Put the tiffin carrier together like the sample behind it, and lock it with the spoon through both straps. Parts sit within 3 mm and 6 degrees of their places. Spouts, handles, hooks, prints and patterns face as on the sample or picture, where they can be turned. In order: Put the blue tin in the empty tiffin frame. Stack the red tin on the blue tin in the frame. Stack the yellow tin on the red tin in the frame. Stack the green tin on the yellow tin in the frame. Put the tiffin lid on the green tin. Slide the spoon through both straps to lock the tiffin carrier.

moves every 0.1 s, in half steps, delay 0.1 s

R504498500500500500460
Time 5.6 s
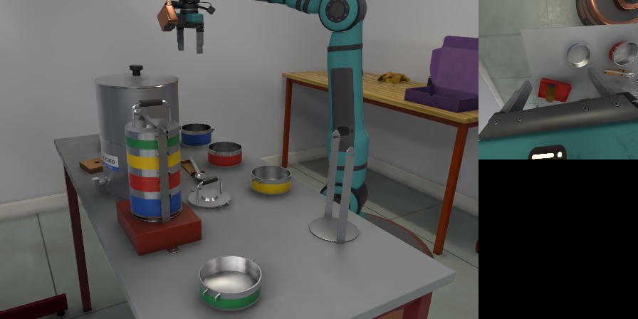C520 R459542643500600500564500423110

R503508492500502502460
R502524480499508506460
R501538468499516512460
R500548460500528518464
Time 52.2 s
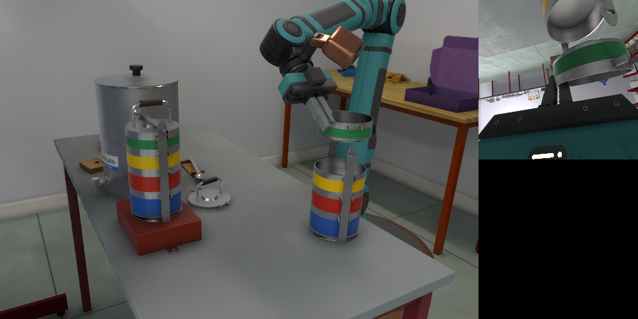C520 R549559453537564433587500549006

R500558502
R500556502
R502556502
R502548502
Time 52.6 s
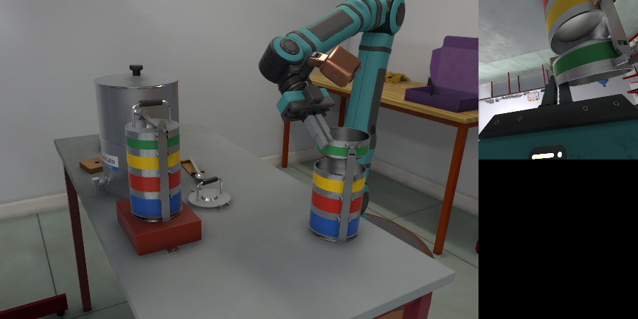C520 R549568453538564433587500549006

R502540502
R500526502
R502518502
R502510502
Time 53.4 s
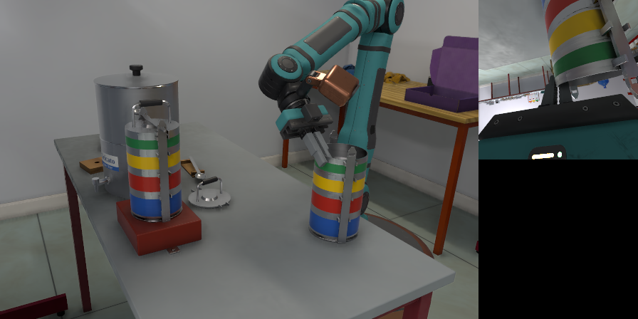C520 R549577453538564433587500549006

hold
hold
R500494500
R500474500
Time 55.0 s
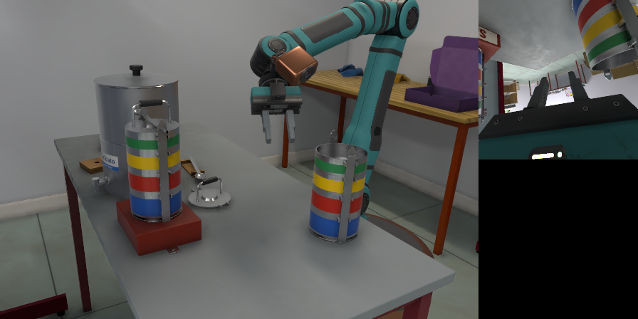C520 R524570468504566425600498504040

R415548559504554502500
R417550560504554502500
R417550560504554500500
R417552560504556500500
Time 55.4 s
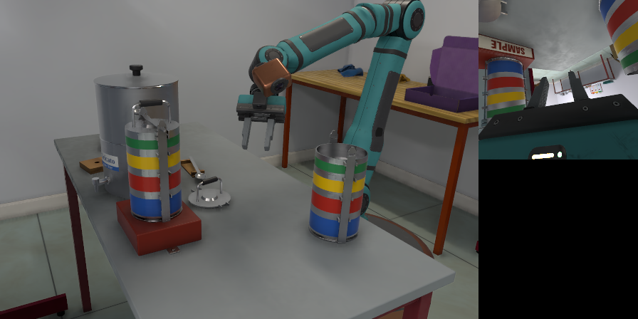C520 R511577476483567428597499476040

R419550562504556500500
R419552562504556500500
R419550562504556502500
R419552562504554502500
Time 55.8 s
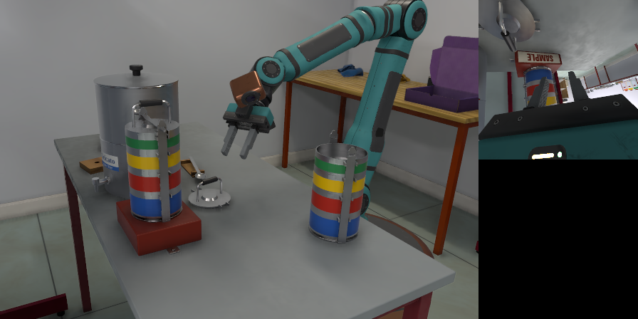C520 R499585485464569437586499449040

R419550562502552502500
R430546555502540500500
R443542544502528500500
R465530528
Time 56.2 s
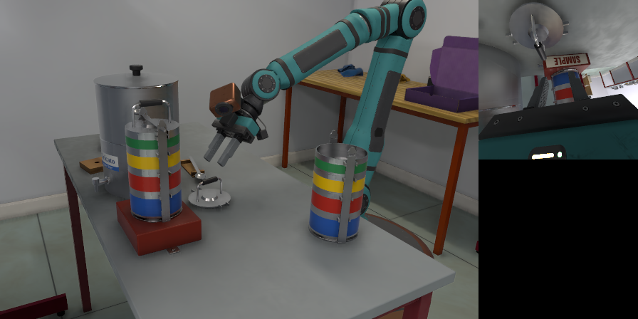C520 R487593494449569449571499429040

hold
hold
R500500504
hold
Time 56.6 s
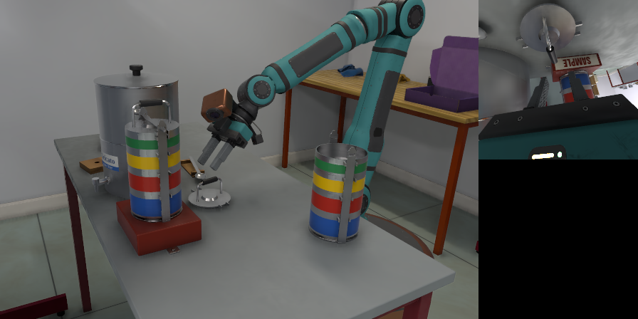C520 R484596497447570452567500426040

hold
R500516502500504500500
R498534504500508500500
R498558504
R498570504500506502500
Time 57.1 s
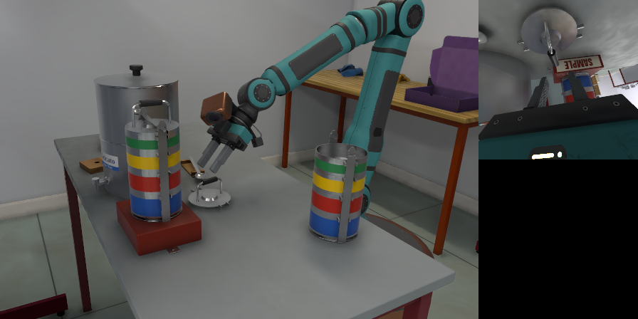C520 R483598497446570453566500425040

R500564502
R502548502
R502528502500502500500
R502514502
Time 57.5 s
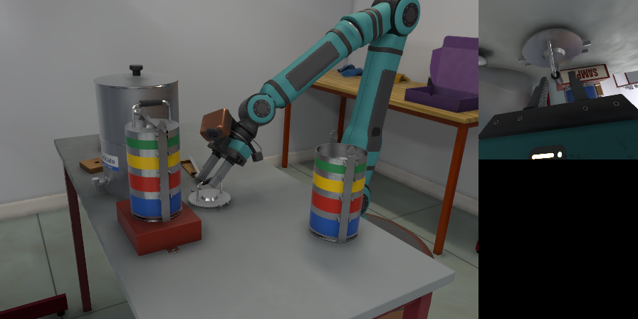C520 R483608497445569454564500423040

hold
R502500502500500500460
hold
hold
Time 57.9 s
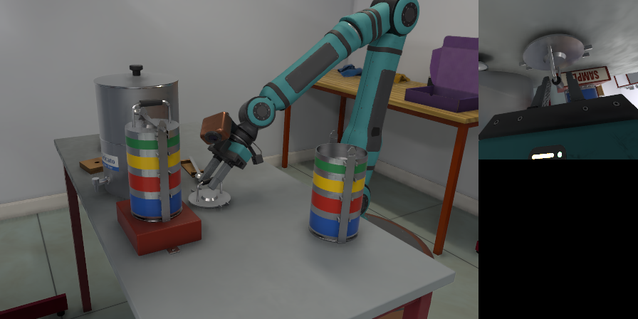C520 R483609497445569454564500423020

hold
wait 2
R502478500
R506458499
R523428490
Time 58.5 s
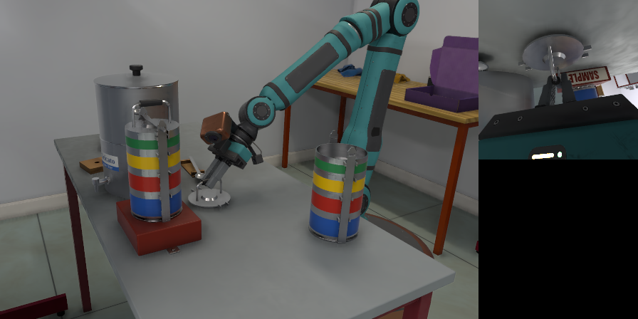C520 R483609497445569454564500423013

R544406481
R566390467
R581384456
R586384449
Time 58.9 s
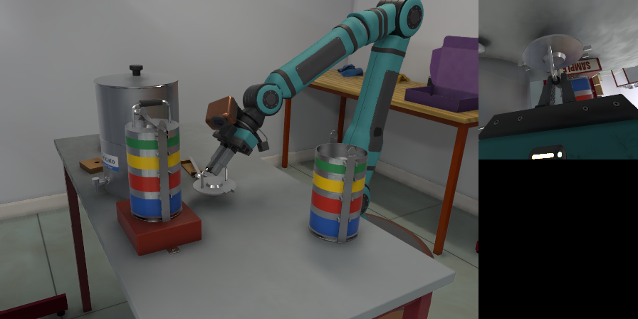C520 R488598495445570454564500423013

R587386443
R583388442498508500500
R579390442498518500500
R579392442498528500500
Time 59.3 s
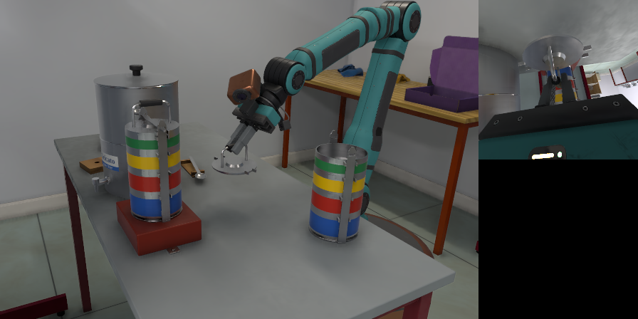C520 R501580487444570455564501423013

R577394442498536500500
R583398442498540502500
R589404443498542502500
R599414444500542502500
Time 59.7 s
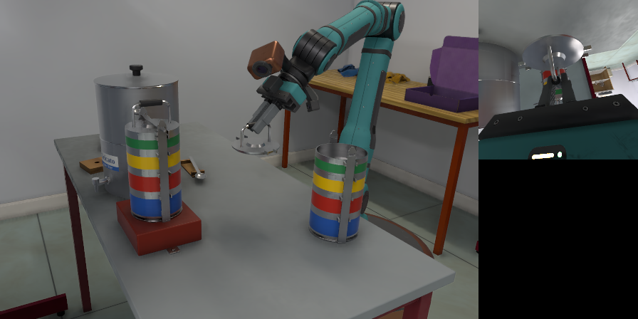C520 R512565478438570464550500414013

R608424447500540500500
R620440451500542500500
R631454456498542500500
R639470461500540500500
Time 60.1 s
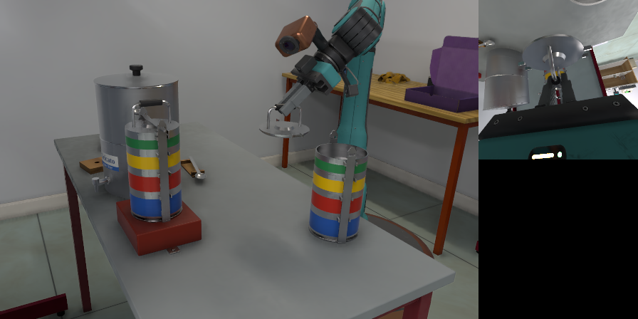C520 R528553470431569478530500405013

R642484467500536500500
R626498473500528500500
R599508480
R566512489
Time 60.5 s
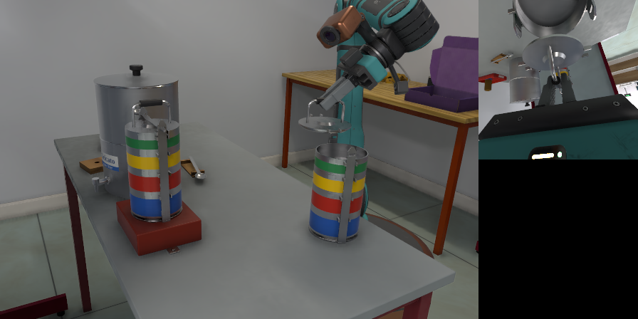C520 R548549464428569492511500401013

hold
hold
hold
hold
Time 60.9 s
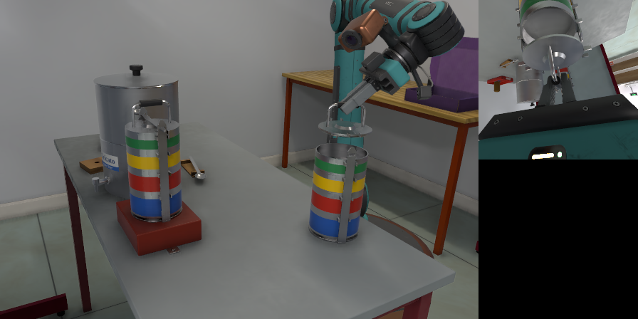C520 R556551462428569494507500400013

hold
hold
hold
R502500502
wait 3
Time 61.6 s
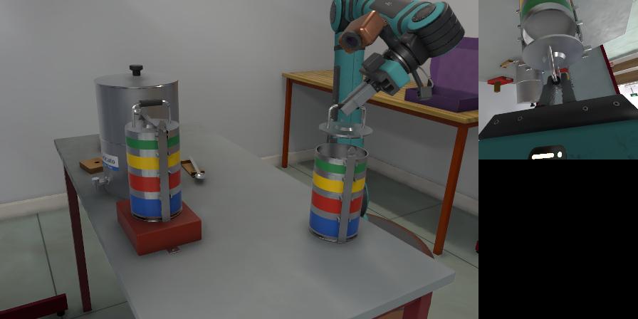C520 R556551462428569494507500400013

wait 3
R498504502
R496512504502500498500
R496526504
R496536502
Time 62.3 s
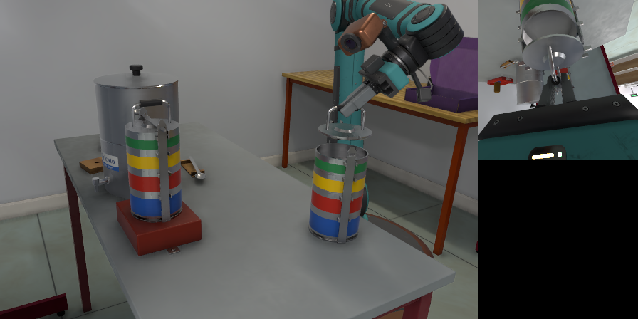C520 R556552462428569495507500400013

R498540502
R500538502
R502534504
R502530502
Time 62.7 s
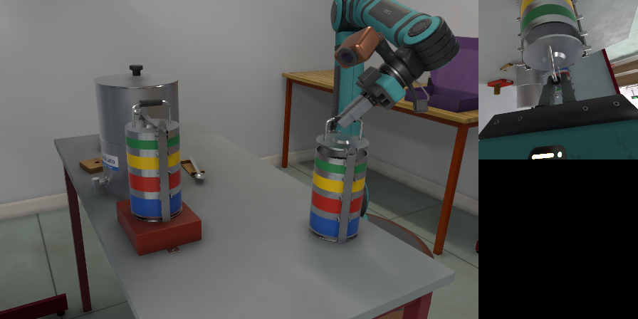C520 R555559462428570495507501400013

R502522502
R502518502
hold
hold
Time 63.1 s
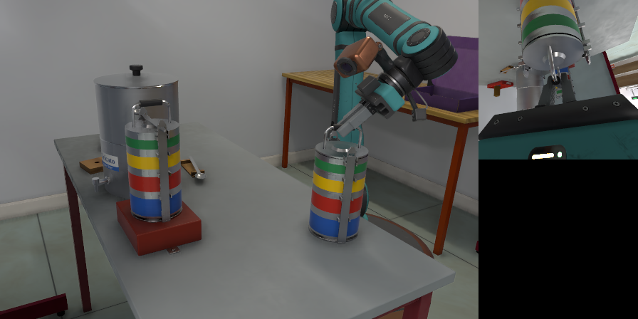C520 R556563462429570495508501400013

hold
hold
R502498502500500500500
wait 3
R500498502500500500527
hold
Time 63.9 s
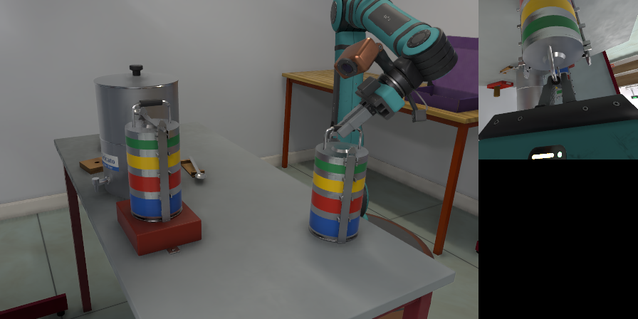C520 R556563462428569495508500400013

hold
hold
R502496502
R502482502
R500460502500500500504
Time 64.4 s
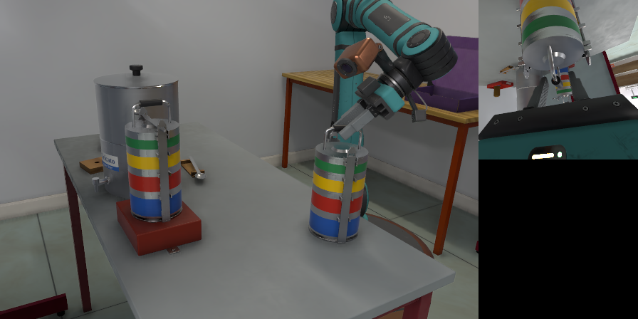C520 R556563462428569495508500400040

R493440509
R482428520500504500500
R459432546498514502500
R432444573498526504500
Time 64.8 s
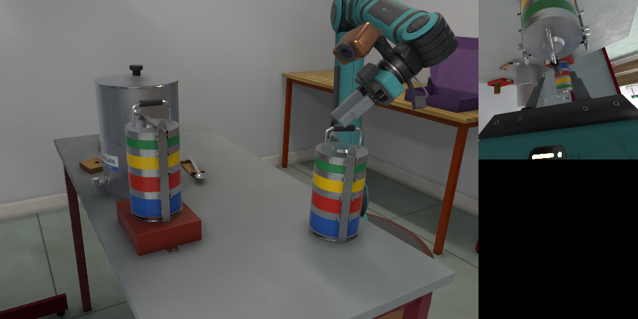C520 R554555464428570495507500400044

R411466595497538506500
R398488606497546508500
R396510608497550508500
R394528605497552508500
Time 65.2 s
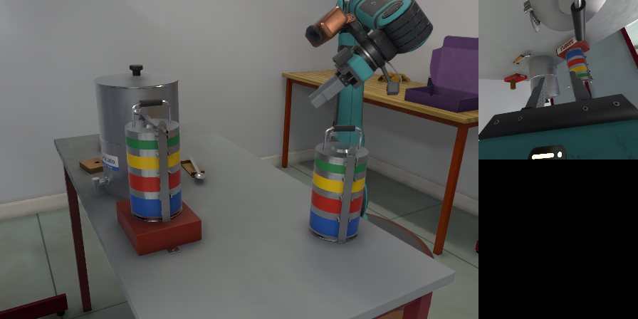C520 R541550477427568508488499401044

R396542604499554508500
R399550600499554510500
R401560596499554510500
R403566594499554510500
